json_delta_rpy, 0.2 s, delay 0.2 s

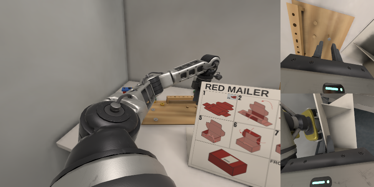R 242 -111 174, -46 35 -81, 87 0 -50, 3. L 499 461 94, -1 0 -100, -29 -96 0, 28. Base. Head 74 29. Camera 66 87 405, 25 84 -48, 96 -28 0

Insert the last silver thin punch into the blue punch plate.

{"right": {"grip": 0.00}, "left": {"position": {"x": 0.7, "y": -0.4, "z": -0.3}}}
